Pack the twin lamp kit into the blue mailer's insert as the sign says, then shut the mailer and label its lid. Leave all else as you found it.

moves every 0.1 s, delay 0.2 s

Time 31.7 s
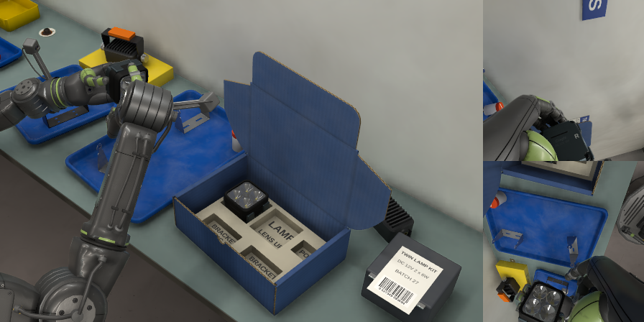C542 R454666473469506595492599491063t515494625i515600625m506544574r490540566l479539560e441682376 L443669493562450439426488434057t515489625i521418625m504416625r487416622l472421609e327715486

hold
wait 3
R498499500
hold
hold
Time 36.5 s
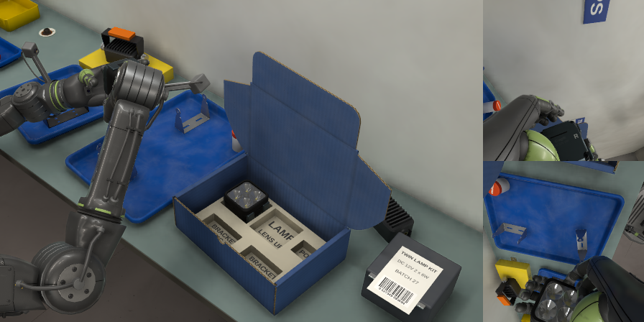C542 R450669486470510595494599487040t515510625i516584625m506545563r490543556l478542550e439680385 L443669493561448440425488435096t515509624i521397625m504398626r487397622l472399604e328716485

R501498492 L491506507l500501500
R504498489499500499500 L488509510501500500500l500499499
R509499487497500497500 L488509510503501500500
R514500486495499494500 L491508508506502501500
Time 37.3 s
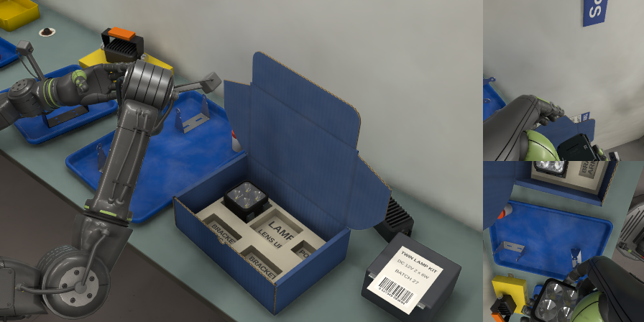C542 R460671476471526592507596475040t515510625i516584625m506545563r490543556l478542550e444673380 L437676498558460429422497438096t515509624i521398625m504398626r487397622l473402605e325716486

R526504486487498487500 L500502498516506502500
R526504485487499487500 L500502498516507502500
R526504485488499487500 L501502497517507502500
R526504485488499486500 L501502496517506502500
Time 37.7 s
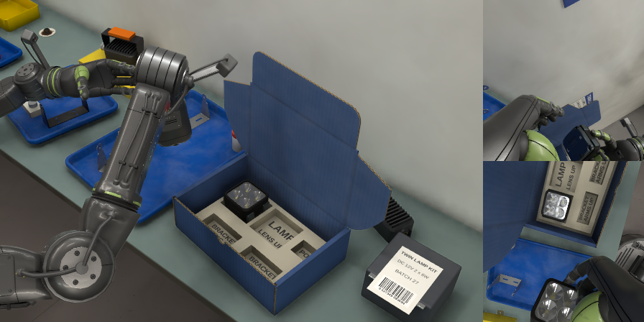C542 R472674470476549584526586457040t515510625i516584625m506545563r490543556l478542550e446665380 L437678497551480416416508447096t515509624i521398625m504398626r487397622l473402605e327711493

R525505485487499486500 L501502496516506502500
R525505485487499487500 L500502497516506502500
R525505485488499487500t504530495 L500502497517506502500
R525506485488498487500 L501502496517507502500
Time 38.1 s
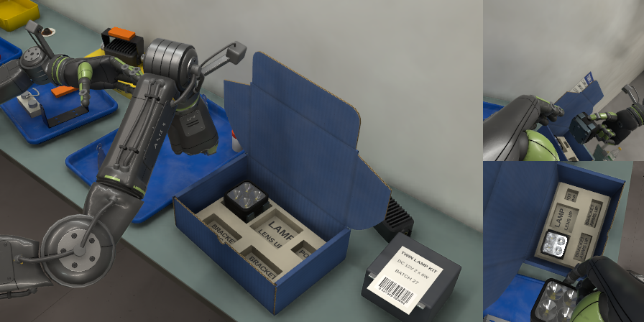C542 R484677463487568572544569442040t515510625i516584625m506545563r490543556l478542550e447659381 L438681495543504410411517459096t515509624i521398625m504398626r487397622l473402605e330705499

R525506484487498487500 L501502496516507502500
R525507484487499487500 L501502496516506502500
R524507485488499486500 L500503496516506502500
R524507485488499486500 L500503496517507502500
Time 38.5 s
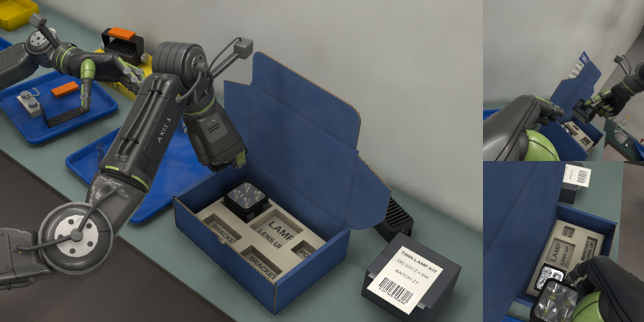C542 R497681456500582557557547432040t517509625i516584625m506545563r490543556l478542550e447655381 L438684494533528410406523473096t515509624i521398625m504398626r487397622l473402605e334699504

R525507484487499487500t501530495 L500503496517507501500
R524507485487499487500 L500504496516507501500
R523508485488499487500e500498503 L500505496516507501500
R521511486489499488500e500499502 L500505496516508501500
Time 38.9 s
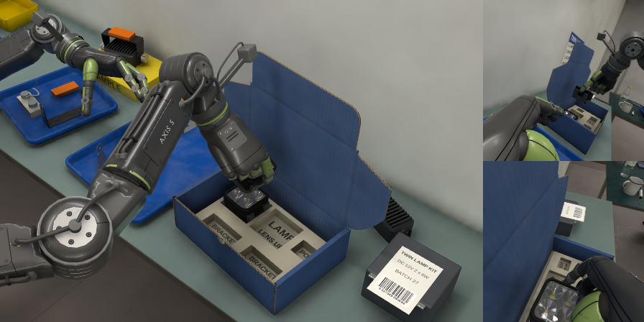C542 R509685449517590540565520427040t516509625i516584625m506545563r490543556l478542550e447655382 L438687493522551417404525490096t515509624i521398625m504398626r487397622l473402605e338692507

R517517488492499491500e499507501 L500505496516508501500
R510524492495499494500 L500504495516508501500
R504530496 L500505495516507501500
R500531499 L500505495516507501500
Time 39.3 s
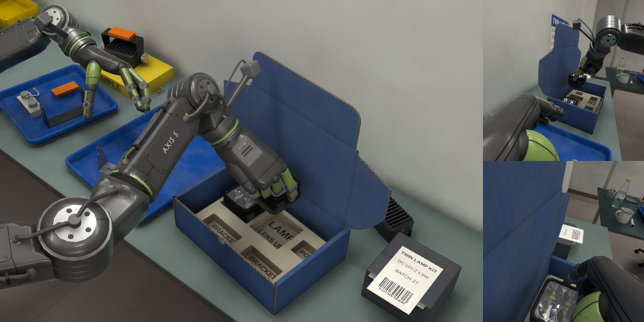C542 R517693443529591528568501427040t516509625i516584625m506545563r490543556l478542550e447657382 L438691491512570430403524508096t515509624i521398625m504398626r487397622l473402605e342687509

R498524499 L500506495516508502500
R498515499 L500505495516508501500
R499506499 L500505495516508501500e508486502
R499501499 L500506495516508501500
